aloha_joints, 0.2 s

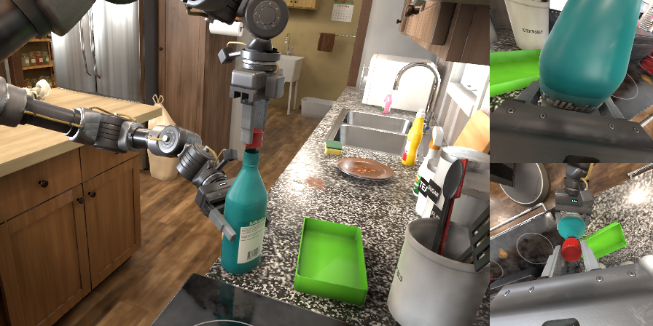R joints 134 -9 -145 61 -54 66 -145, 614 -75 293, 0 0 -100, 82 58 0, 35. L joints 64 19 -68 87 -33 -1 -117, 619 -86 97, 26 -90 -34, -96 -28 0, 87. Torso joints 756. Camera 308 -666 500, 41 83 -37, 91 -41 8
[1.114, 0.336, -1.182, 1.510, -0.578, -0.016, -2.038, 0.79, 2.347, -0.162, -2.524, 1.068, -0.936, 1.160, -2.524, 0.31, 0.756]

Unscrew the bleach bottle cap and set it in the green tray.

[1.117, 0.337, -1.183, 1.512, -0.581, -0.019, -2.035, 0.70, 2.343, -0.158, -2.515, 1.072, -0.977, 1.063, -2.442, 0.00, 0.756]
